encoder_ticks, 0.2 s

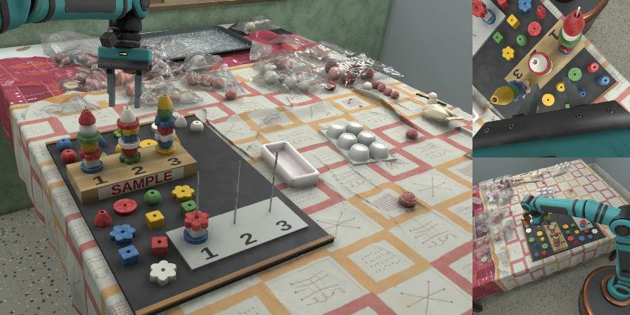R joints -55 13 90 -6 96 -15, 453 521 166, -11 -33 -94, -94 33 0, 46. Camera 337 -487 636, 31 80 -52, 94 -33 7
1423,2196,3071,1984,3144,1873,46

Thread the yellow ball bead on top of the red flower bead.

1404,2229,3108,1993,3071,1904,46
